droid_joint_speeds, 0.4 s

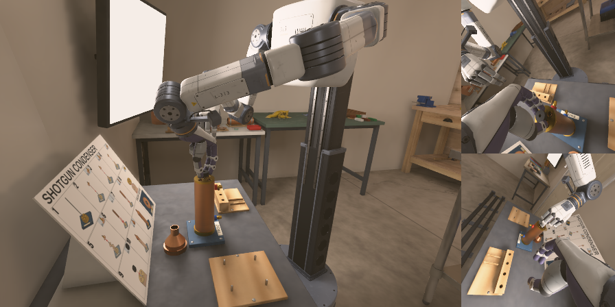R joints 5 17 -23 127 -149 87 166, 405 -71 240, 1 0 -100, 62 79 1, 35, tips 15 21 124, 24 71 125, 7 72 125, -10 40 66, -22 39 60. L joints 74 21 -98 57 119 -87 -119, 529 114 201, -1 0 -100, 87 49 -1, 17, tips 16 -28 124, 24 -59 125, 6 -59 126, -10 -43 56, -22 -42 51. Torso joints 859. Base. Camera 815 694 464, -51 -80 -31, -85 53 3

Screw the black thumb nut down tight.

[0.00, 0.00, 0.00, 0.00, 0.00, 0.00, 0.00, 0.63, 0.000, 0.000, 0.000, 0.000, 0.000, 0.000, 0.000, 0.000, 0.000, 0.000, 0.000, 0.000, 0.000, 0.000, 0.000, 0.00, 0.00, 0.00, 0.01, 0.00, 0.00, 0.01, 0.68, 0.002, 0.039, 0.006, 0.003, -0.036, 0.002, 0.000, -0.042, 0.005, 0.000, 0.003, 0.006, 0.000, 0.000, 0.000, 0.000, 0.000, 0.000, 0.000]
